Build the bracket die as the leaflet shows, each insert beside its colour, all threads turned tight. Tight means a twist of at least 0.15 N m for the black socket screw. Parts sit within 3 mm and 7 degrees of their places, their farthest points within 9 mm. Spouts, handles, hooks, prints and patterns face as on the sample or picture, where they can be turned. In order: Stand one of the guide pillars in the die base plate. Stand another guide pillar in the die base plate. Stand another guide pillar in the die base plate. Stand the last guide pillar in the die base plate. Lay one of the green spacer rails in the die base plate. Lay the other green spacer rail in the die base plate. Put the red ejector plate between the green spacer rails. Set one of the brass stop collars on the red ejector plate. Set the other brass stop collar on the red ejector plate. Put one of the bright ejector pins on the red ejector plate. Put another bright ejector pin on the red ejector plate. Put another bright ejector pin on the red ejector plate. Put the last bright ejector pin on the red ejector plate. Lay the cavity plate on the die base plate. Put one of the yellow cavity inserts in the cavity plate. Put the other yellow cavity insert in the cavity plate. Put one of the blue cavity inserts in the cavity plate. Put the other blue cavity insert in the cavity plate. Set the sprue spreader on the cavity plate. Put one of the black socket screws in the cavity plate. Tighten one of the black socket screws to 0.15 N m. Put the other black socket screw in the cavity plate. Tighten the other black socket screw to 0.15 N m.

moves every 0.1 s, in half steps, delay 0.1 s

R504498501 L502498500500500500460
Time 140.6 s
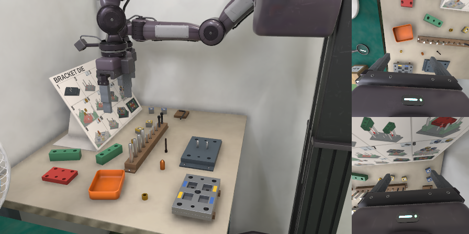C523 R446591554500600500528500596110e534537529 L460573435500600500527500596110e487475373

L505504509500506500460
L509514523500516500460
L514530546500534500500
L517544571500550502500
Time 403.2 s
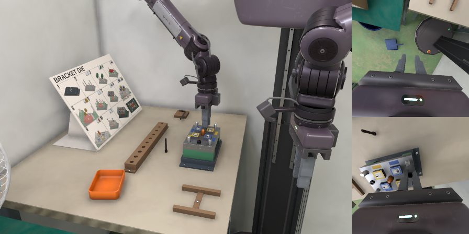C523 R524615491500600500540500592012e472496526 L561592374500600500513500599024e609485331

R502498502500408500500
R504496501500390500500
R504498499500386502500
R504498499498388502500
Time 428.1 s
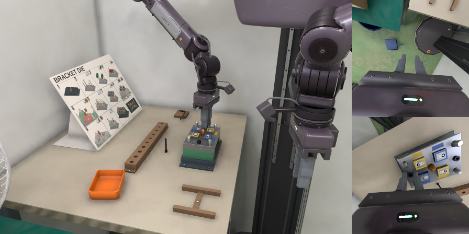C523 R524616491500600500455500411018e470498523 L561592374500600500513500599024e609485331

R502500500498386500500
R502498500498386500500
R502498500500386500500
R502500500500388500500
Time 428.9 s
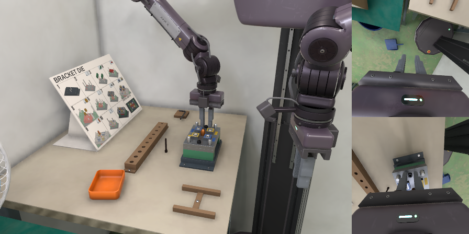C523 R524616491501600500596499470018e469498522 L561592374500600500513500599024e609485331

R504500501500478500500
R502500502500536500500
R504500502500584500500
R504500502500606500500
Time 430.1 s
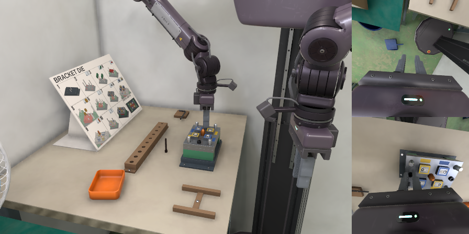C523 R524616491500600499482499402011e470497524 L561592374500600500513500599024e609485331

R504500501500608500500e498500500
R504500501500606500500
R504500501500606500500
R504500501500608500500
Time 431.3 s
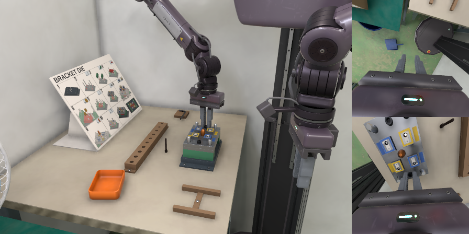C523 R524616491500600501414499550012e472498525 L561592374500600500513500599024e609485331

hold
R502502500
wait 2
R502502500500544500500
R502502500500588500500
R502502500500602500500
R502502500500602500500
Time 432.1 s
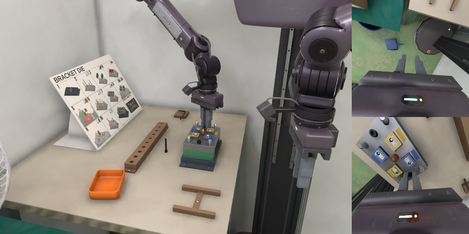C523 R524616491500600501441499581011e472497525 L561592374500600500513500599024e609485331

R502500500500606500500
R502500500500606500500
R502500500500604500500
R502500500500596500500
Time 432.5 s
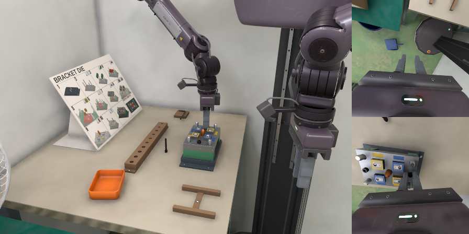C523 R524616491500600500516500599012e473497526 L561592374500600500513500599024e609485331

R502500500500560500500e499502496
hold
hold
hold
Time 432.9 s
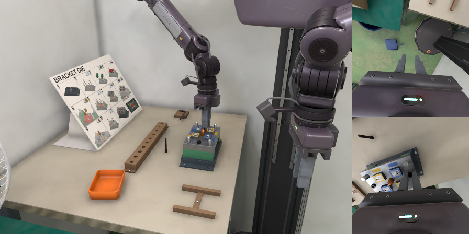C523 R524616491500600500550500587011e472497526 L561592374500600500513500599024e609485331

R502500502500502500510
R502500502500502500507
hold
hold
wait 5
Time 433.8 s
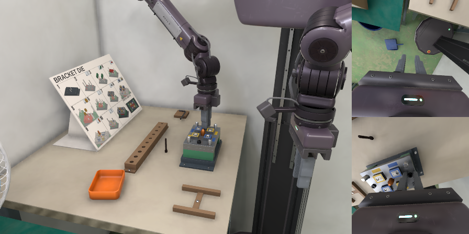C523 R524616491500600500550500586018e472497526 L561592374500600500513500599024e609485331

hold
R504498499
hold
R502498500
hold
R502492500
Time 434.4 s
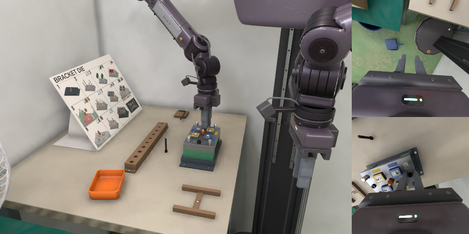C523 R524616491500600500550500586018e472497526 L561592374500600500513500599024e609485331

R502482500
R502464502500500500532
R502444502
R502432500
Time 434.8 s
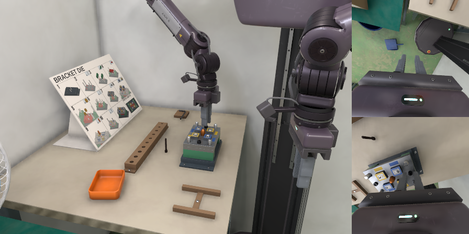C523 R524612491501600500550500586018e471494526 L561592374500600500513500599024e609485331

R502428500
R502438500500498502500
R502458500
R504478501
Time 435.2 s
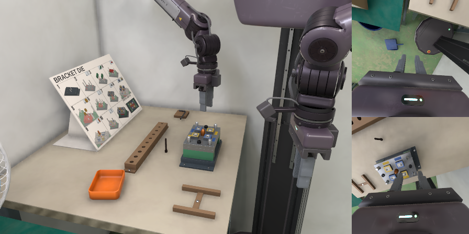C523 R524597491500600500550500587048e466483523 L561592374500600500513500599024e609485331

R504492501500500500500
hold
hold
hold
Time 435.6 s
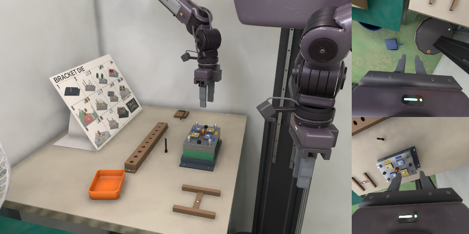C523 R524594491500600500550500587050e466481522 L561592374500600500513500599024e609485331

hold
hold
hold
hold
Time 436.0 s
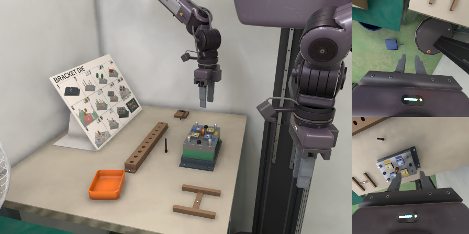C523 R524594491500600500550500587050e466481522 L561592374500600500513500599024e609485331

hold
hold
hold
hold
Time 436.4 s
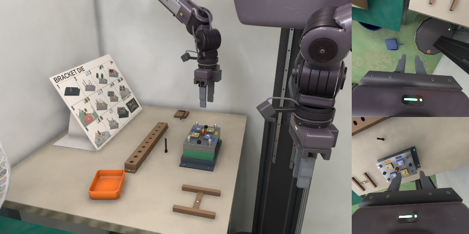C523 R524594491500600500550500587050e466481522 L561592374500600500513500599024e609485331

done
